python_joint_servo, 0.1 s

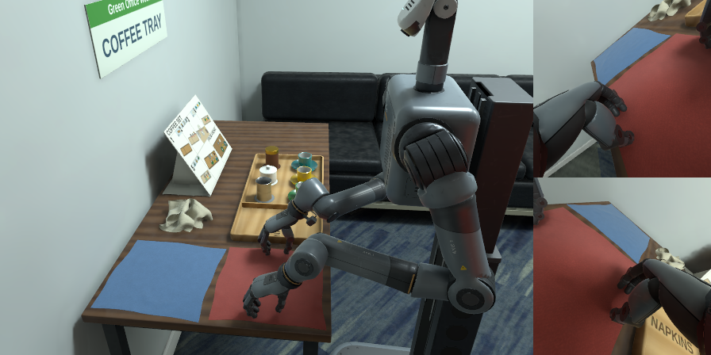R joints -10 13 -49 112 -23 -68 47, 411 -20 26, -1 4 -100, 100 8 0, 40, tips 17 19 123, 26 75 125, 6 75 125, -15 75 121. L joints -27 13 -19 124 -3 -58 17, 403 213 26, 0 -6 -100, -100 2 0, 40, tips 16 -19 123, 26 -75 125, 6 -75 124, -15 -76 121. Torso joints 732. Base. Camera 260 1018 868, 15 -86 -49, -99 -16 -2
right.servo_j([-0.172, 0.222, -0.851, 1.951, -0.400, -1.179, 0.821])
right.gripper.move(0.040)
right.move_thumb(0.017, 0.019, 0.123)
right.move_index(0.026, 0.075, 0.125)
right.move_middle(0.006, 0.075, 0.125)
right.move_ring(-0.015, 0.075, 0.121)
left.servo_j([-0.478, 0.228, -0.332, 2.173, -0.044, -1.021, 0.299])
left.gripper.move(0.040)
left.move_thumb(0.016, -0.019, 0.123)
left.move_index(0.026, -0.075, 0.125)
left.move_middle(0.006, -0.075, 0.124)
left.move_ring(-0.015, -0.076, 0.121)
torso.move(0.732)
base.move(0.000, 0.000, 0.000)

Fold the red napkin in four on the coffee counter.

right.servo_j([-0.173, 0.222, -0.851, 1.942, -0.402, -1.171, 0.825])
right.move_thumb(0.017, 0.019, 0.124)
right.move_index(0.026, 0.076, 0.125)
left.servo_j([-0.478, 0.227, -0.333, 2.164, -0.045, -1.012, 0.299])
left.move_ring(-0.016, -0.075, 0.121)
